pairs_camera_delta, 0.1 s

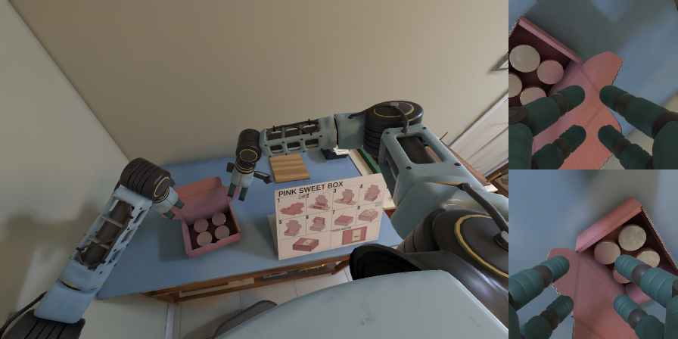R -51 73 666, -18 60 78, -26 73 -63, 34, tips 18 -26 131, 19 24 131, -19 25 131, -19 -25 131. L -266 107 580, -23 40 89, -82 -57 5, 10, tips 19 12 132, 19 -14 131, -19 -14 131, -19 12 131. Base. Head -26 50. Camera 796, 0 -64 -77

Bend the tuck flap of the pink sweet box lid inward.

R: position x=+3 y=-5 z=+6 rotation rx=+0.4 ry=-12.8 rz=-14.0 grip=+3 thumb thumb_x=+0 thumb_y=+0 thumb_z=+1 index index_x=+0 index_y=+2 index_z=+0 middle middle_x=+0 middle_y=+2 middle_z=+0 ring ring_x=+0 ring_y=-2 ring_z=+0 | L: position x=+33 y=-28 z=-3 rotation rx=+2.7 ry=+7.8 rz=+18.8 grip=-10 thumb thumb_x=+0 thumb_y=-6 thumb_z=+0 index index_x=+0 index_y=+5 index_z=+0 middle middle_x=+0 middle_y=+5 middle_z=+0 ring ring_x=+0 ring_y=-6 ring_z=+0 | base forward=+0 left=+0 turn_left=+0.0
